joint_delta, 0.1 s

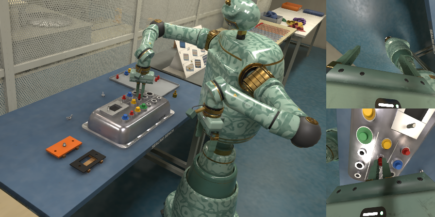R joints 97 35 -100 108 -121 97 -34, 435 -131 129, -1 0 -100, 98 -20 -1, 10. L joints 136 94 -121 136 137 -122 85, 294 383 211, 0 0 -100, 0 -100 0, 110. Torso joints 366. Base. Camera 729 1237 839, -26 -84 -48, -97 21 15

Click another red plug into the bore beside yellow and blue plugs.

R496501498499498497500490 B500500500
